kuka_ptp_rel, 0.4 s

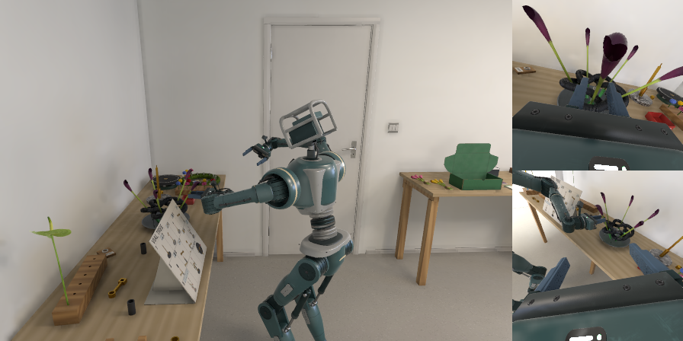R joints 111 50 -117 73 -4 64 -110, 562 -183 329, 11 93 -34, 93 3 37, 110. L joints 71 32 -94 93 -16 -96 -73, 630 237 196, 84 54 0, 54 -84 7, 34. Torso joints 380. Base. Camera -781 1335 837, 63 -73 -28, -76 -65 0

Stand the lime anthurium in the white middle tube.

R: PTP_REL {A1 -0.05, A2 0.00, A3 0.01, A4 -0.07, A5 0.02, A6 0.06, A7 -0.04}
L: PTP_REL {A1 0.56, A2 14.07, A3 4.87, A4 14.53, A5 8.53, A6 1.04, A7 -2.96}
